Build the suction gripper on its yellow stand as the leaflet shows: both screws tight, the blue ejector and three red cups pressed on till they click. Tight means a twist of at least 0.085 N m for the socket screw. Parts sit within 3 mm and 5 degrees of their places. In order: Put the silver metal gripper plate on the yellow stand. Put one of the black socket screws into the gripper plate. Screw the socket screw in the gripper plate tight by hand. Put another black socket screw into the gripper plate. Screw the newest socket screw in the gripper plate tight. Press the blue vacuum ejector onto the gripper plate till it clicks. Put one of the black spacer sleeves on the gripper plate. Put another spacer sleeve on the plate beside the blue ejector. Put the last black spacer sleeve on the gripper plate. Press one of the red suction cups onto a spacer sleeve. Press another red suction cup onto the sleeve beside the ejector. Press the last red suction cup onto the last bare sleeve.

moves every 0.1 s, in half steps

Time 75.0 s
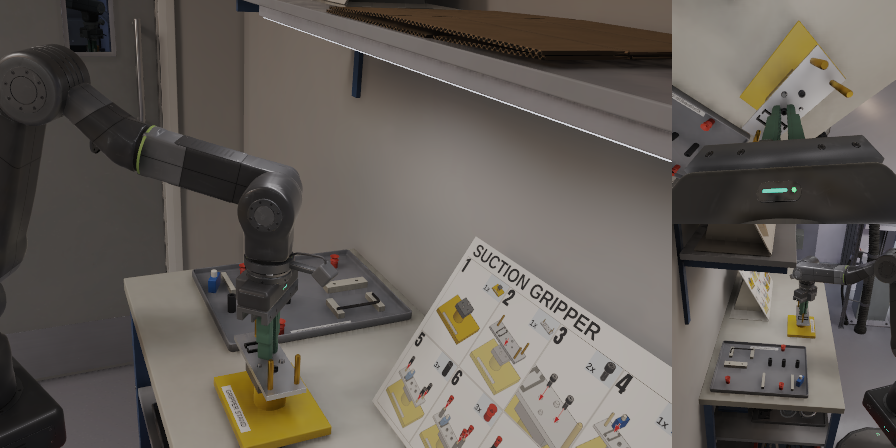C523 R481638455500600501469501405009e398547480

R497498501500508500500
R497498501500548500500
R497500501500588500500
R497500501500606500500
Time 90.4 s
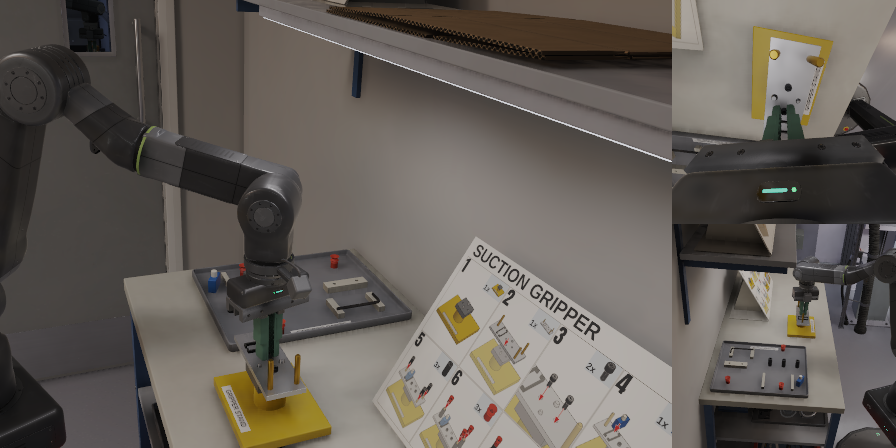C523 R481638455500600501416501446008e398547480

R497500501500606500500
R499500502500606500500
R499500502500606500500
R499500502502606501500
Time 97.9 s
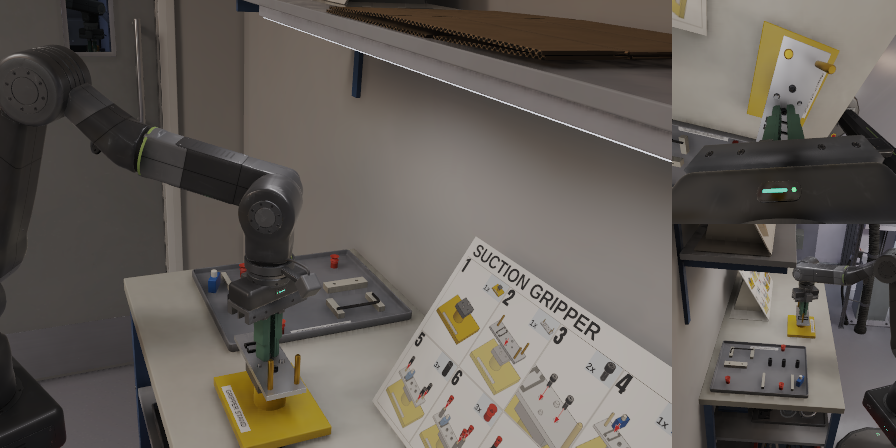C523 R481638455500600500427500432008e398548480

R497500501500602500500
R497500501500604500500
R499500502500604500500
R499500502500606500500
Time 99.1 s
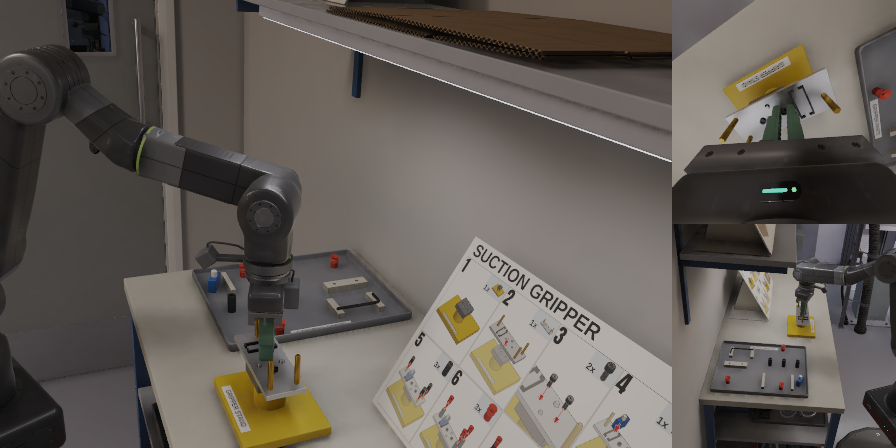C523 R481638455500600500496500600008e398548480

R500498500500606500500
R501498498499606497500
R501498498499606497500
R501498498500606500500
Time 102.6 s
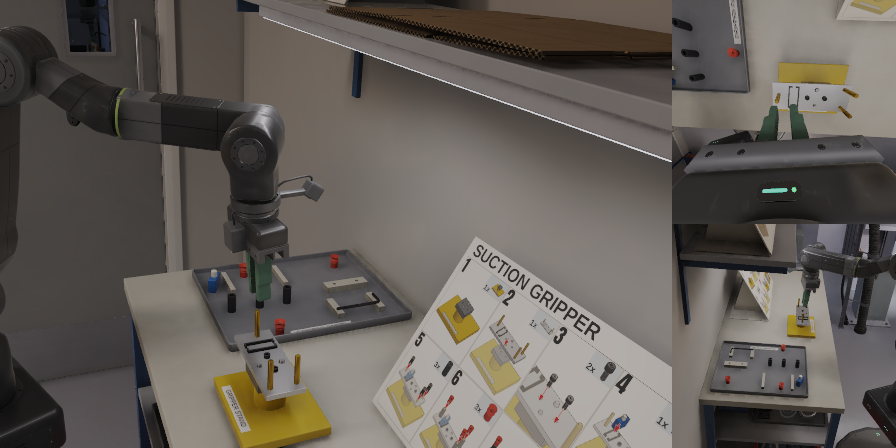C523 R476618469505599509555504416027e386542483

R463506591517468489500
R463516591517468489500
R461518592517468489500
R460518594517468489500
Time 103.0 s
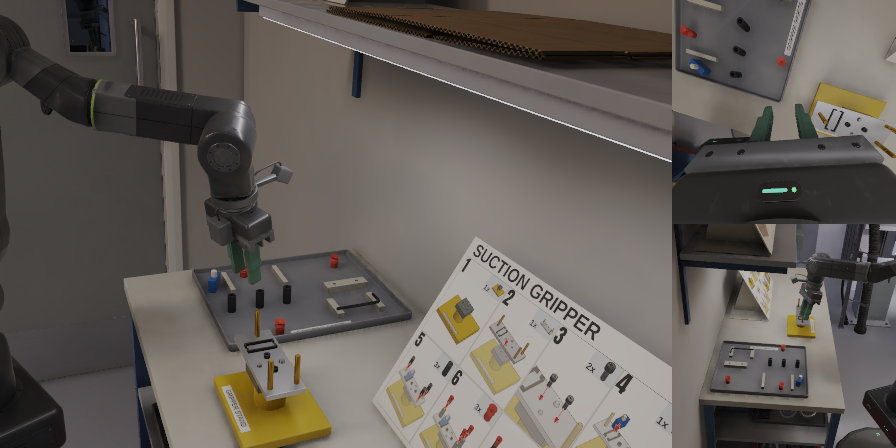C523 R468622489510597523574508433031e375539487

R461518592517468489500
R461520592516468490500
R461522592516468490500
R459524591517468489500
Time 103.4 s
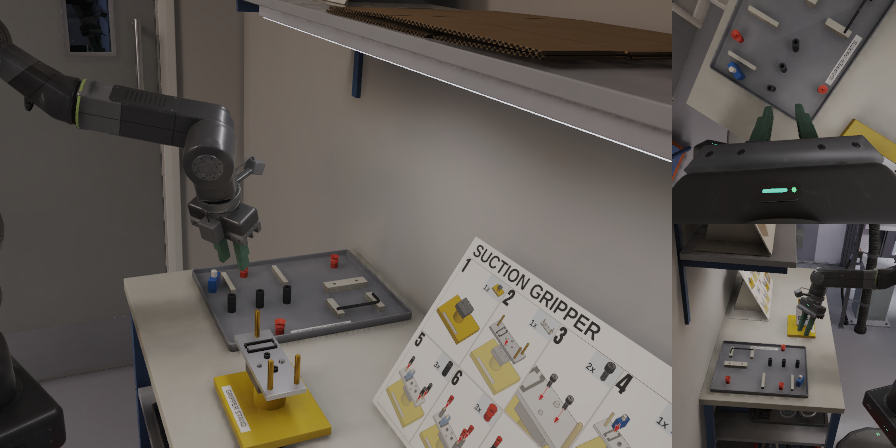C523 R460627509510593536588508454031e368537489

R459524591517468489500
R459526591517468489500
R459526591517468489500
R462524586516470490500
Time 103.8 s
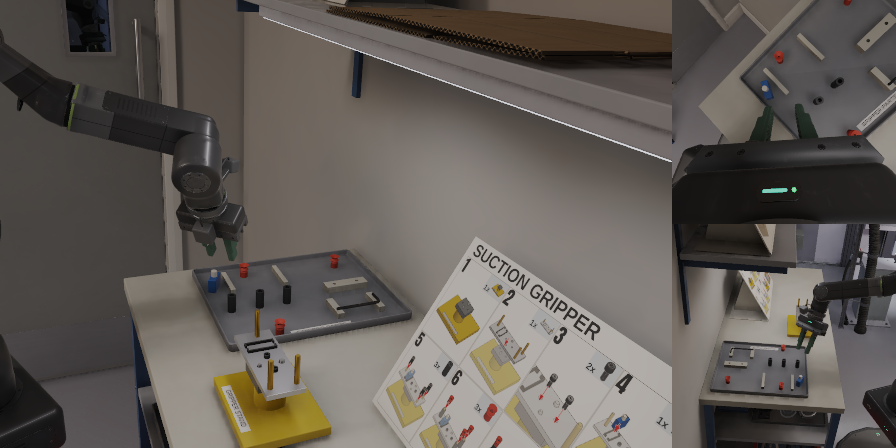C523 R452633529508587550597505477031e365537490

R465524581516472490500
R469528567514476491500
R477530553510482494500
R485536533506488497500
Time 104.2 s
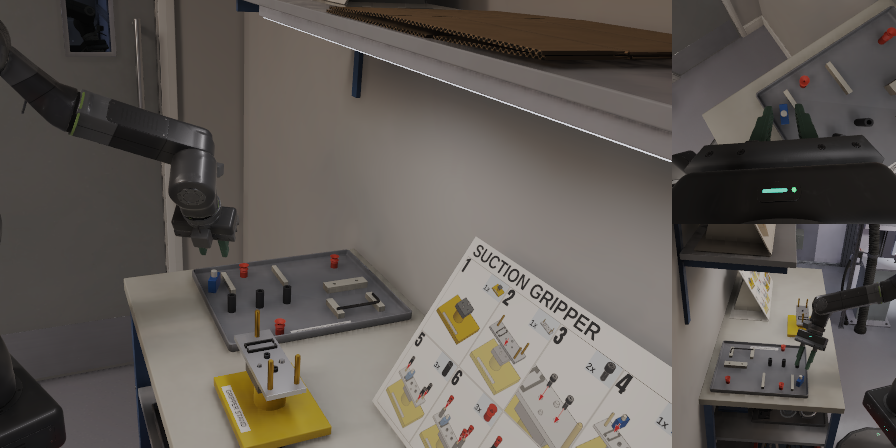C523 R446639543504582557600500493031e367537493

R492538516
R495524504503498499500
hold
hold
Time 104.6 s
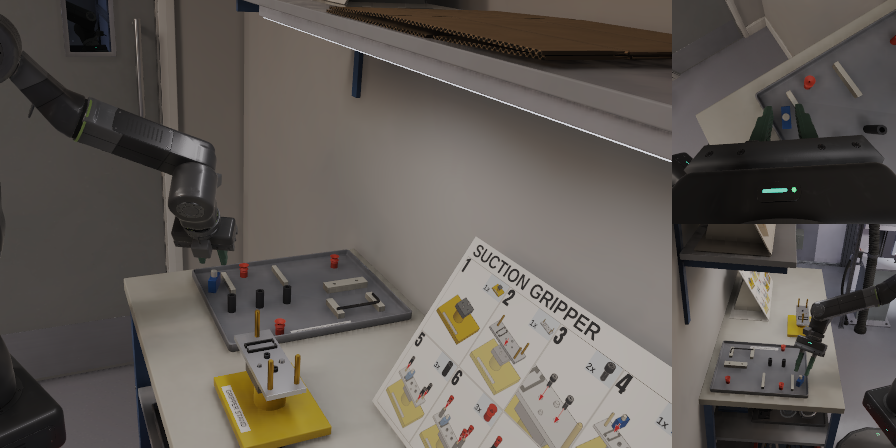C523 R445644544503581559600500495031e371538494

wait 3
R500500500
R502500501
hold
hold
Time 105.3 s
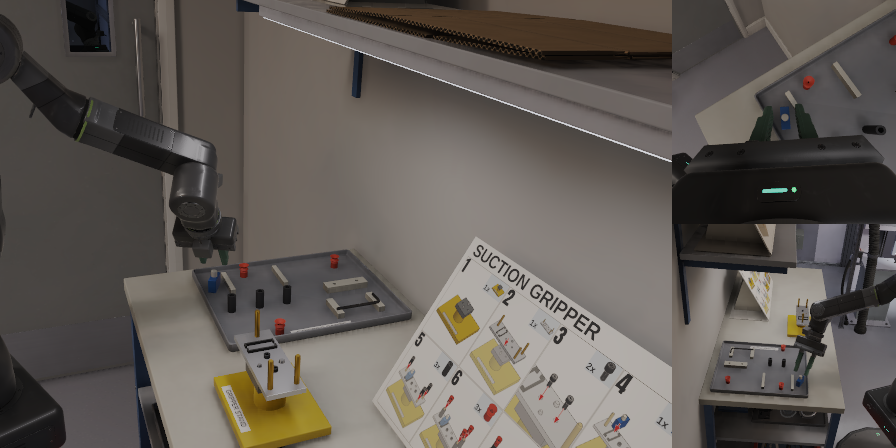C523 R446644544503581559600500495031e371538494

hold
R498512499
R498526499
R498534499
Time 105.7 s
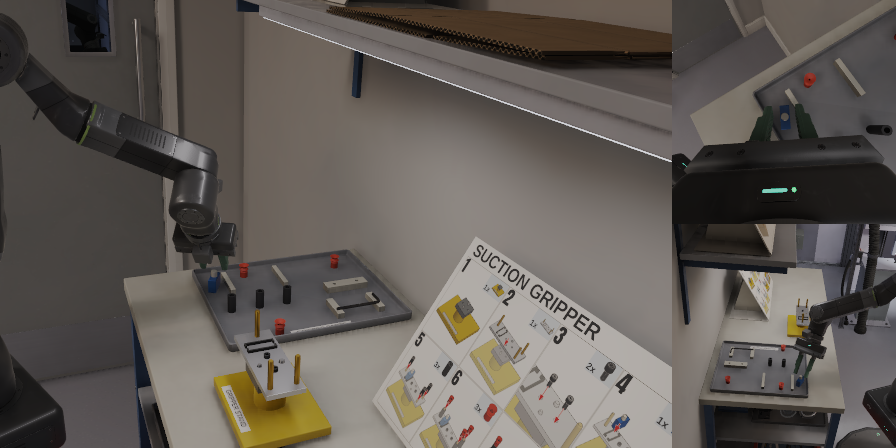C523 R446647544503581559600500495031e373539495

R498534499
R498530499
R498522499
hold
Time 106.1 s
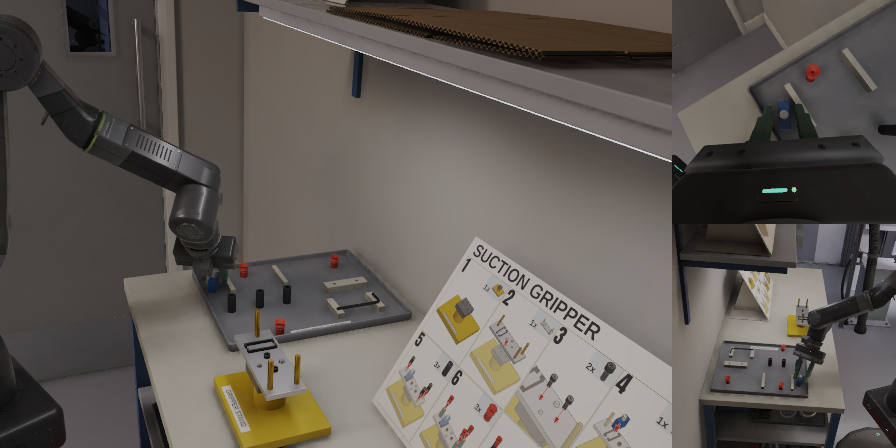C523 R446653544503581559600500495031e377540497

R498502499
R497500501500498500469
hold
R500498500500500500500
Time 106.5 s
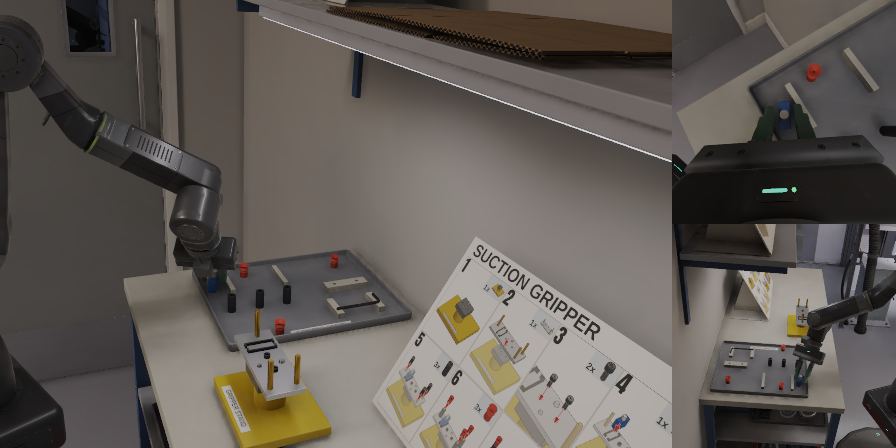C523 R446654544502581559600500496017e378540497

hold
hold
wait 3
R499476497
R503454490500504500500
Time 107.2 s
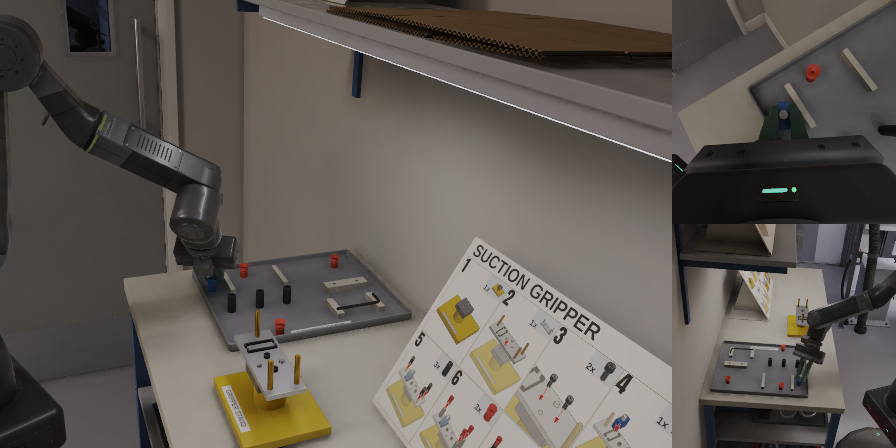C523 R446652543503581559600500495015e377540496

R514442464500514500500
R526442437500526500500
R535446417500534500500
R540452410500536500500
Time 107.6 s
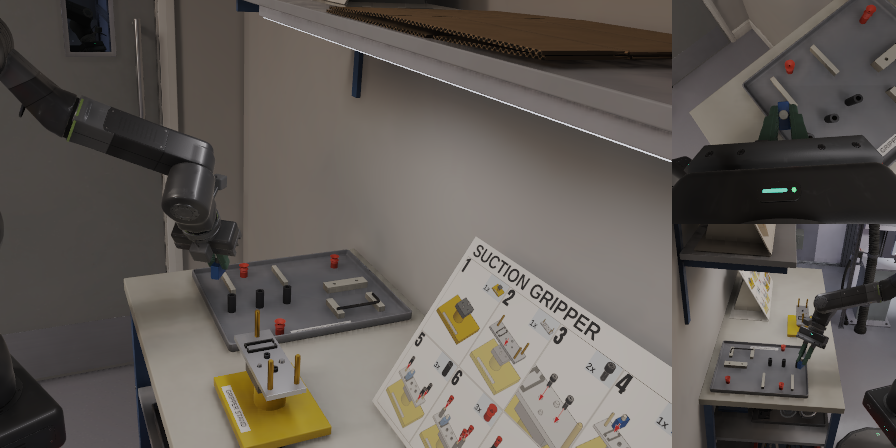C523 R451639531513581558598500478015e367537490

R541454409500536500500
R541456409498536499500
R539456408498538499500
R540458406500538500500
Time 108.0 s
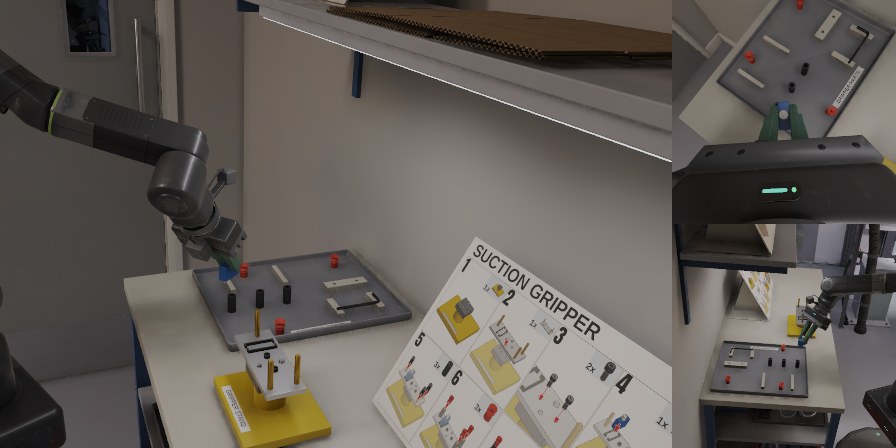C523 R460630511528581552588500452015e362536487

R540460406500538500500
R542462407498538499500
R540464406498538499500
R541466404498538499500
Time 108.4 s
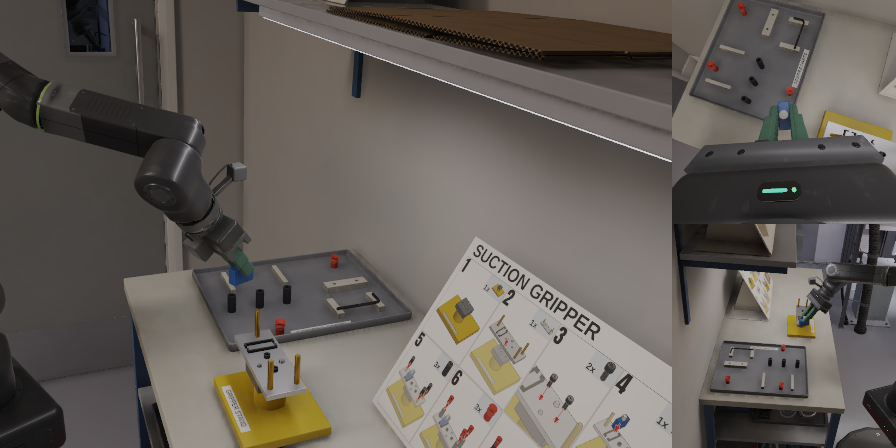C523 R469621490541581542571500430015e361536485

R540468406500538500500
R538474409500536500500
R534494418498532499500
R527516431498528499500
